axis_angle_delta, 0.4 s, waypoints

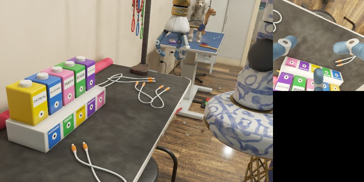R 337 -143 316, 5 3 -100, 49 87 5, 62, tips 0 -48 147, 30 17 137, -30 17 137. Base. Camera 526 802 582, -6 -91 -40, -100 4 7

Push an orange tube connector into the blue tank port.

position: 7.8 5.8 -3.3; rotation: 0.07 -0.15 -0.99 11.7; gripper: 3.4; thumb: 0.0 2.1 -1.4; index: -1.0 -0.6 -0.4; middle: 1.0 -0.6 -0.4
